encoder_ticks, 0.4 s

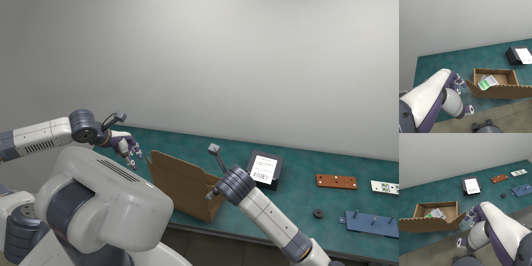R joints 50 24 -52 127 40 -105 109, 452 -2 211, -7 56 -83, 88 -36 -32, 31, tips 15 15 125, 15 79 125, 7 44 74, -10 40 66, -22 39 59. L joints 58 84 -60 127 77 -60 79, 454 281 211, -8 -56 -83, -88 -35 32, 31, tips 15 -15 125, 15 -79 125, 7 -43 74, -10 -40 66, -21 -39 60. Torso joints 718. Camera -83 -240 1028, 63 34 -70, 45 -89 -3
2614,2318,1459,3496,2508,853,3284,31,15,15,125,15,79,125,7,44,74,-10,40,66,-22,39,59,2702,3007,1367,3489,2928,1370,2952,31,15,-15,125,15,-79,125,7,-43,74,-10,-40,66,-21,-39,60,718

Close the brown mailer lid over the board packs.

2623,2325,1450,3502,2522,853,3335,32,15,15,125,15,78,125,7,44,74,-10,40,65,-22,39,60,2702,3012,1367,3496,2928,1365,2993,31,15,-15,125,15,-78,126,7,-43,74,-10,-40,66,-21,-39,60,717
